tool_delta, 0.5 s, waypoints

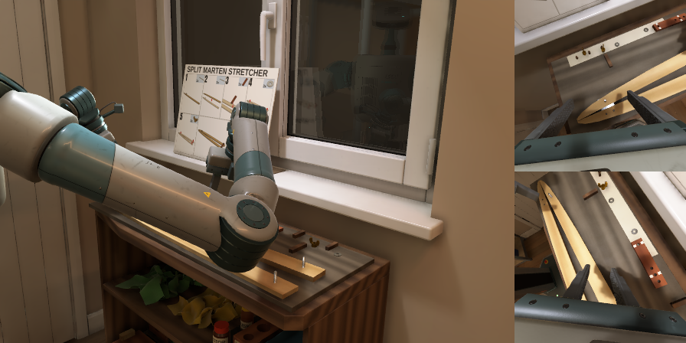R -87 378 1049, -28 92 27, 95 23 20, 49. L -367 357 1241, 40 88 24, 51 0 -86, 128. Base. Camera 453, 0 25 97, 100 -1 0

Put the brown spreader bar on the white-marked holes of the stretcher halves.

R515530491480494601496 L500500500 B500500500
